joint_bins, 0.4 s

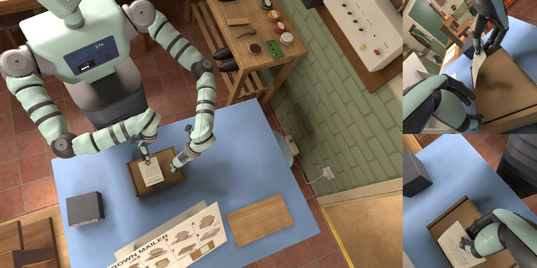R joints 77 18 -67 87 108 -141 -44, 498 -25 1003, 80 -27 -54, -59 -16 -79, 0, tips 14 35 103, 17 44 104, 3 40 104. L joints 69 36 -53 66 120 -78 -25, 571 77 991, 0 -3 -100, -15 99 -3, 26, tips 13 -20 104, 18 -58 105, 3 -58 105. Torso joints 307. Base. Camera 786 -56 2031, -25 26 -93, 55 83 8

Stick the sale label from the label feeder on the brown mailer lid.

127 126 126 125 128 128 129 0 128 128 128 128 128 128 128 128 128 128 128 128 128 128 128 128 81 128 128 128 128 128 128 128 128 128 128 128 128 128
